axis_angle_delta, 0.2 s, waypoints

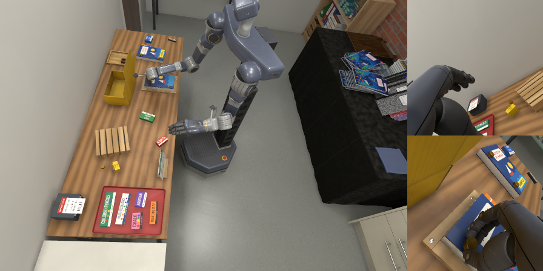R 467 -318 54, -1 0 -100, -14 -99 0, 13, tips 16 32 124, 24 61 125, 6 60 125, -10 43 56, -22 41 51. L 439 299 329, 56 -14 -82, -79 20 -57, 96, tips 15 12 123, 21 -106 124, 4 -106 125, -13 -107 122, -28 -104 102. Base. Camera 673 878 1322, -29 -45 -85, -93 34 14

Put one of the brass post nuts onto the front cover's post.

right position: 0.0 -0.1 0.0; rotation: 0.05 0.01 1.00 6.1; gripper: 1.7; thumb: 0.0 -0.2 0.0; index: 0.0 0.2 0.0; middle: 0.0 0.2 0.0; ring: 0.0 -0.1 0.0; little: 0.1 -0.1 0.1
left position: 0.0 0.0 0.0; rotation: -0.33 -0.30 -0.90 0.8
base: 0.0 0.0 0.0
